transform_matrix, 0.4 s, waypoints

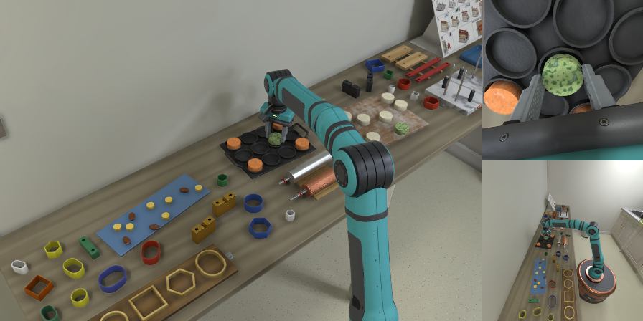R 634 -542 40, 0 0 -100, 100 7 0, 49. Camera 79 742 1181, 35 -65 -67, -88 -48 0
matrix: -0.069 0.998 -0.001 0.634 0.998 0.069 0.001 -0.542 0.001 0.000 -1.000 0.040; gripper: 0.049

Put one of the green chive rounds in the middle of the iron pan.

matrix: -0.068 0.998 0.002 0.634 0.998 0.068 -0.002 -0.542 -0.002 0.001 -1.000 0.031; gripper: 0.064
